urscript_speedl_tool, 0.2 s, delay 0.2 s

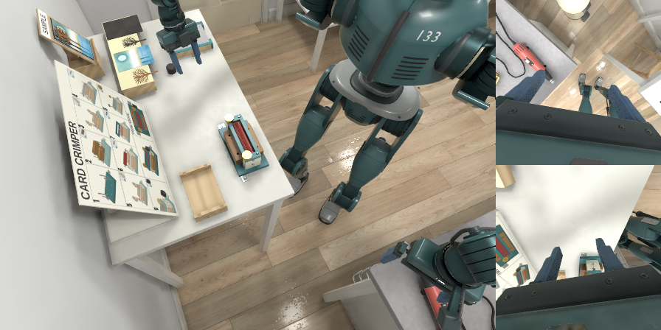R -177 699 708, 18 96 -24, 80 0 61, 59. L 334 628 74, 0 100 0, -79 0 61, 110. Base. Camera 832, 1 89 46, 100 -1 0

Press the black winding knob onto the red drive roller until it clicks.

speedl(in_tool([0.241, -0.011, -0.004, 0.07, -0.32, 0.13]), a=5) # right
rq_move(117) # right
speedl(in_tool([0.000, 0.000, 0.000, 0.00, 0.00, 0.00]), a=5) # left
rq_move(0) # left
set_base([0.000, 0.000, 0.00])
